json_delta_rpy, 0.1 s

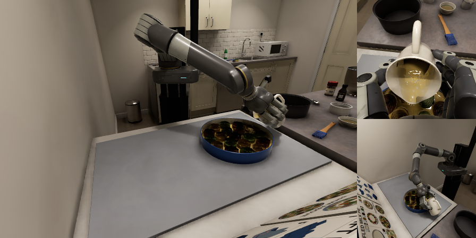R 463 486 121, -42 65 -63, 86 50 -6, 85, tips 0 -56 176, 30 43 178, 0 52 178, -30 44 178. Base. Camera 1183 153 435, -90 -9 -43, -8 100 -4

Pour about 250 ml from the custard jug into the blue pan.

{"arm": {"position": {"x": -0.2, "y": 0.6, "z": 8.8}, "rotation": {"roll": -3.3, "pitch": -1.5, "yaw": -0.1}, "grip": 0.46}}
